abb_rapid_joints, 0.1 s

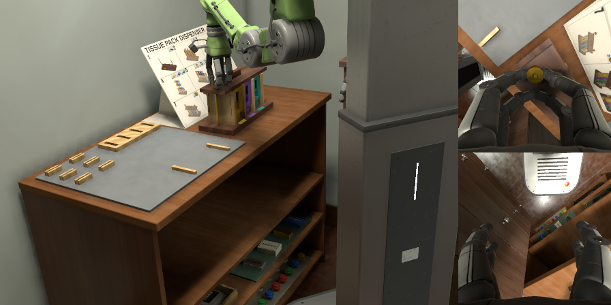R joints -17 -58 58 114 118 150 45, 261 -143 126, 0 0 -100, 0 100 0, 126, tips 18 -74 147, 18 74 147, -18 74 147, -18 -74 147. L joints 6 -16 77 51 120 147 -63, 494 239 165, 0 0 -100, 100 4 0, 19, tips 20 17 146, 18 -17 146, -18 -4 141, -18 6 141. Torso joints 729. Base. Camera -1103 723 672, 87 -27 -41, -32 -94 -7
T_ROB_R: MoveAbsJ [-16.9,-58.1,58.0,113.8,118.0,150.1,45.1], vmax, fine, tool0;
T_ROB_R: g_MoveTo 126.1;
T_ROB_R: Set_thumb [18.4,-73.8,146.7];
T_ROB_R: Set_index [18.4,73.7,146.7];
T_ROB_R: Set_middle [-18.4,73.7,146.7];
T_ROB_R: Set_ring [-18.4,-73.7,146.7];
T_ROB_L: MoveAbsJ [5.7,-15.8,77.1,51.1,120.4,147.3,-63.2], vmax, fine, tool0;
T_ROB_L: g_MoveTo 18.6;
T_ROB_L: Set_thumb [20.5,17.4,146.1];
T_ROB_L: Set_index [18.4,-17.3,145.6];
T_ROB_L: Set_middle [-18.4,-4.3,141.4];
T_ROB_L: Set_ring [-18.4,5.6,141.3];
Set_torso [729.4];
Set_base [0.0,0.0,0.0];

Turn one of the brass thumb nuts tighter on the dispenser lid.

T_ROB_L: MoveAbsJ [5.6,-15.9,77.3,50.9,120.4,147.3,-63.8], vmax, fine, tool0;
T_ROB_L: g_MoveTo 11.6;
T_ROB_L: Set_thumb [20.5,18.4,146.1];
T_ROB_L: Set_index [18.4,-18.4,145.6];
T_ROB_L: Set_middle [-18.4,-5.4,141.5];
T_ROB_L: Set_ring [-18.4,6.6,141.4];
